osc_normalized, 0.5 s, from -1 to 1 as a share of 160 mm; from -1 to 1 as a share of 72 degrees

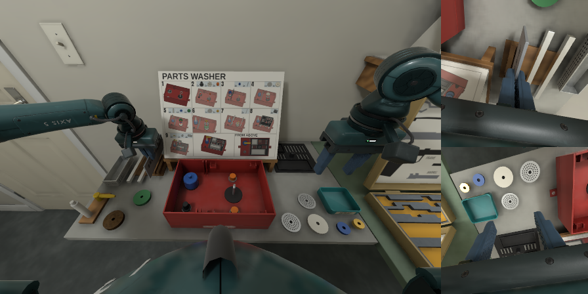R 340 -269 205, 0 -2 -100, 2 100 -2, 59. L 488 251 98, 18 -1 -98, 1 100 0, 3. Base. Head 0 42. Camera 113 0 479, 74 0 -67, 0 -100 0

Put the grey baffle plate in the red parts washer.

[0.000, 0.000, 0.000, 0.000, 0.000, 0.000, -0.07, -0.416, -0.044, 0.532, 0.000, 0.005, -0.007, 1.00, 0.000, 0.000, 0.000, 0.000, 0.000]
